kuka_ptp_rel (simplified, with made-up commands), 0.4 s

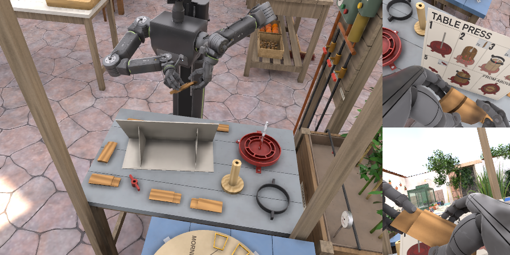R joints 72 6 -83 120 -8 -73 130, 427 212 1039, 31 87 -37, 88 -12 46, 45, tips 13 9 105, 20 67 105, 5 66 105, -8 35 47, -18 35 43. L joints 12 131 -1 126 132 -50 107, 413 263 1073, 21 -76 -62, -39 -64 66, 29, tips 13 -19 105, 20 -60 106, 5 -60 105, -8 -34 55, -18 -32 50. Torso joints 623. Base. Camera 1407 707 1837, -66 -29 -69, -43 90 3

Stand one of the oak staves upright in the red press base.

R: GRIP(29.8)
L: PTP_REL {A1 -0.06, A2 0.03, A3 0.05, A4 -0.01, A5 0.01, A6 0.02, A7 0.02}
L: GRIP(12.9)
L: SET_thumb({thumb_x 0.1, thumb_y -6.0, thumb_z 0.0})
L: SET_index({index_x 0.0, index_y 8.2, index_z 0.1})
L: SET_middle({middle_x 0.0, middle_y 6.8, middle_z 0.0})
